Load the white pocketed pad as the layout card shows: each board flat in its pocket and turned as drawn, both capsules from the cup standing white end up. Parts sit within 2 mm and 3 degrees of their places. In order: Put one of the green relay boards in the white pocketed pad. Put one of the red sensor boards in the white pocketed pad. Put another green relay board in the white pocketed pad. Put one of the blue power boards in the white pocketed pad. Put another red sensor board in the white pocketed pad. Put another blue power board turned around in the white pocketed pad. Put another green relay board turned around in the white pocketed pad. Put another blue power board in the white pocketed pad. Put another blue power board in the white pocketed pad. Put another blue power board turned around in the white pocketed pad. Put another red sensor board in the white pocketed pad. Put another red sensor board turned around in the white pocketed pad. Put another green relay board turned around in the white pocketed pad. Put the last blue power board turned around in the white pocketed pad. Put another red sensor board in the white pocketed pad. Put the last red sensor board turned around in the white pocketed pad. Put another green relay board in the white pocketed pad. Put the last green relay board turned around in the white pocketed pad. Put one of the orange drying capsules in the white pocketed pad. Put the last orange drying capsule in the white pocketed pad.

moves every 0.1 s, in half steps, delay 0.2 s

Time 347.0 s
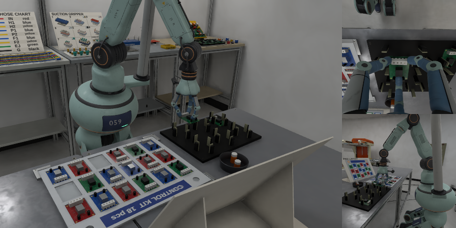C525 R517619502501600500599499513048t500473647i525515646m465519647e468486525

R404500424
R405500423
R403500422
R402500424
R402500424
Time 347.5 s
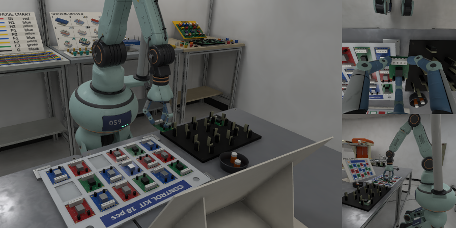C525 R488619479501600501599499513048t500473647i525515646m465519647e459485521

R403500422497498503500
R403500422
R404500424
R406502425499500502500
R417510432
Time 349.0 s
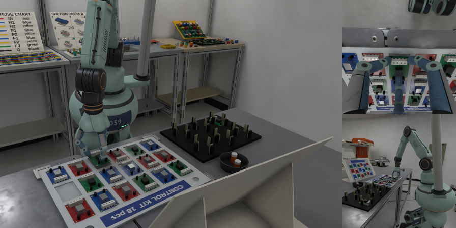C525 R444632446500600500599500514048t500473647i525515646m465519647e448497495

R501502502500498500500
R499508502
R500512500500498500500
R500514500
R500512500
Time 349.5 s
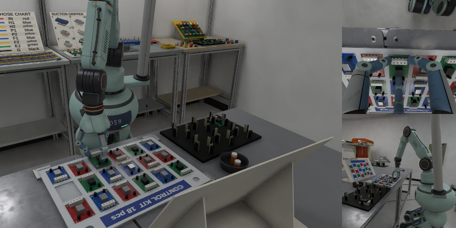C525 R444634447500600500599500516048t500473647i525515646m465519647e448497494

hold
R500502500
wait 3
Rt500502500i499499500m502499500
Rt500501500i499500500m501500500
Rt500498500i502501500m498501500
Rt500496500i504502500m496502500
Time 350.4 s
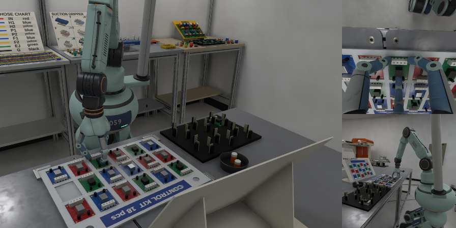C525 R444635447500600500599500516049t500472647i526515647m465520647e448498493

Rt500485500i511506500m491505500
Rt500484500i512506500m492505500
Ri509505500m497502500
Rt500496500m503499500
hold
hold
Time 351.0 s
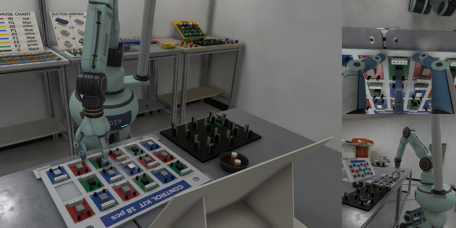C525 R444635447500600500599500516075t500455647i538522647m458524647e448498493

R500498500
R500494500
R501480502
R505458505500496500500
R519442515500488500500
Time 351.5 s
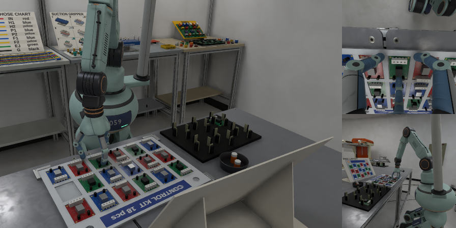C525 R444633447500600500599500516074t500456647i539522647m460523647e448497495

R539436531500476500500
R562448548500464500500
R581468561502456501500
R591486570502450501500
R594496573500448500500
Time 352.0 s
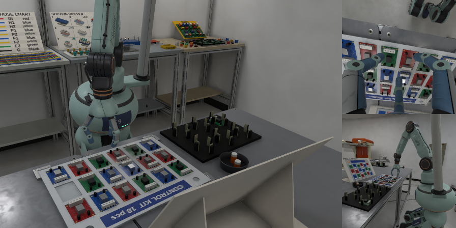C525 R455620455500600499593500537074t500456647i539522647m461523647e452488510

R594500575501448498500
R597502578502448499500
R598502576502448499500
R598500574502448499500
R599500577502448499500
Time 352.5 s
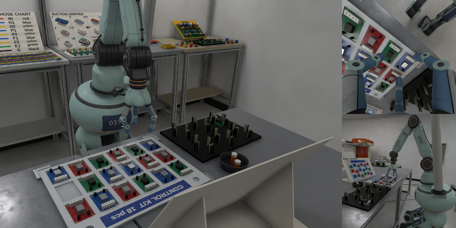C525 R481619475499600499565501576074t500456647i539522647m461523647e458485520

R599502577501448498500
R599502578501448498500
R596502576502448499500
R599500577502448499500
R598502576502448499500
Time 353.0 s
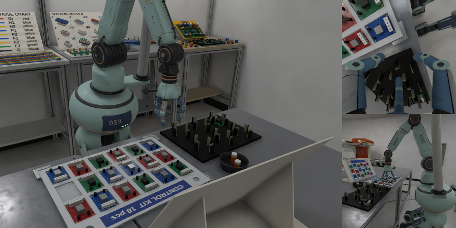C525 R511619497499600499515501599074t500456647i539522647m461523647e467486525

R598502576502448499500
R599502577502448499500
R596500574502450499500
R599500577502448499500
R592502573501454498500
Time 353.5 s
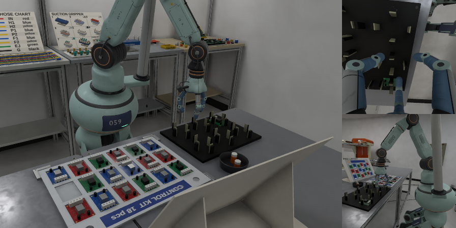C525 R535619516499600499471500596074t500456647i539522647m461523647e481491529

R582506564501462498500
R565506551502474499500
R541506532502488499500
R521504516
R507504504501500498500
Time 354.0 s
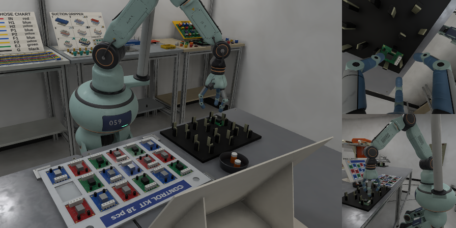C525 R557620533499600500439500580074t500456647i539522647m461523647e494498534

hold
hold
hold
hold
R498504499
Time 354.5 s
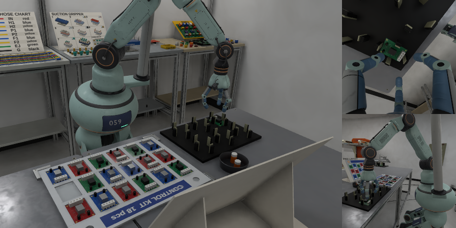C525 R558620533500600500439500580074t500456647i539522647m461523647e494498535

R498514499
R498524499
R500534500
R500540500
R500540500
R501534498
